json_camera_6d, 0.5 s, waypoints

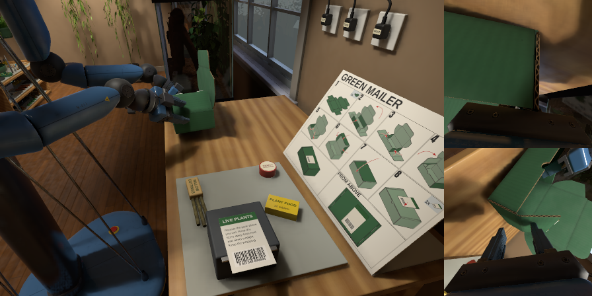R -129 -118 803, 60 10 79, -22 -93 28, 52. L -130 -173 1056, 73 54 42, -25 -36 90, 14. Base. Camera 1239, -3 -83 -56
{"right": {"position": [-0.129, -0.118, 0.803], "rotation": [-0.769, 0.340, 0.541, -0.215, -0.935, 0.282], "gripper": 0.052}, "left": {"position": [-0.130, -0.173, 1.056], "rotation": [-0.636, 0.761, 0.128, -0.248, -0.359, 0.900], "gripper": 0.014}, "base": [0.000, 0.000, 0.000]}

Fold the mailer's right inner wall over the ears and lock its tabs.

{"right": {"position": [-0.111, -0.125, 0.836], "rotation": [-0.743, 0.458, 0.488, -0.231, -0.860, 0.455], "gripper": 0.045}, "left": {"position": [-0.130, -0.170, 1.055], "rotation": [-0.636, 0.756, 0.153, -0.239, -0.381, 0.893], "gripper": 0.007}, "base": [0.000, 0.000, 0.000]}
